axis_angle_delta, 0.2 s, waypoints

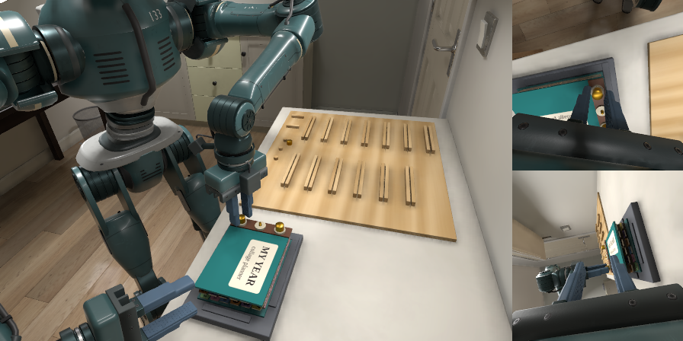R 557 -209 105, 7 99 -14, 5 -14 -99, 40. L 451 -17 73, 0 -1 -100, -4 100 -1, 22. Base. Camera 863 -327 521, -63 54 -56, 68 73 -6

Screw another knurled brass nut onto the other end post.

right position: 0.0 0.0 0.0
left position: 0.0 0.0 0.0; rotation: 0.00 0.00 1.00 21.3
base: 0.0 0.0 0.0
